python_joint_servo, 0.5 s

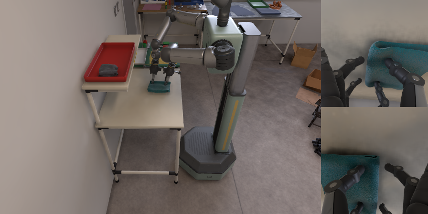R joints 93 43 -124 108 -51 -12 -120, 505 -214 28, 15 9 -98, 2 -100 -9, 40, tips 0 -30 145, 23 103 129, 0 28 147, -23 102 129. L joints 80 -24 -111 79 -75 -24 104, 395 -199 27, 30 -3 -95, 2 100 -3, 40, tips 0 30 145, 23 -98 133, 0 -28 146, -23 -102 129. Torso joints 768. Base. Camera 367 1243 1039, 4 -74 -67, -100 -3 -2
right.servo_j([1.630, 0.752, -2.157, 1.882, -0.881, -0.217, -2.093])
right.gripper.move(0.040)
right.move_thumb(0.000, -0.030, 0.145)
right.move_index(0.023, 0.103, 0.129)
right.move_middle(0.000, 0.028, 0.147)
right.move_ring(-0.023, 0.102, 0.129)
left.servo_j([1.390, -0.413, -1.931, 1.383, -1.306, -0.421, 1.809])
left.gripper.move(0.040)
left.move_thumb(0.000, 0.030, 0.145)
left.move_index(0.023, -0.098, 0.133)
left.move_middle(0.000, -0.028, 0.146)
left.move_ring(-0.023, -0.102, 0.129)
torso.move(0.768)
base.move(0.000, 0.000, 0.000)

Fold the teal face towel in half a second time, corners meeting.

right.servo_j([1.617, 0.733, -2.156, 1.870, -0.880, -0.225, -2.085])
right.gripper.move(0.025)
right.move_thumb(0.000, -0.022, 0.145)
right.move_index(0.023, 0.102, 0.130)
right.move_middle(0.000, 0.020, 0.147)
left.servo_j([1.382, -0.384, -1.939, 1.413, -1.273, -0.443, 1.797])
left.gripper.move(0.026)
left.move_thumb(0.000, 0.023, 0.145)
left.move_index(0.023, -0.102, 0.129)
left.move_middle(0.000, -0.020, 0.146)
left.move_ring(-0.023, -0.103, 0.129)
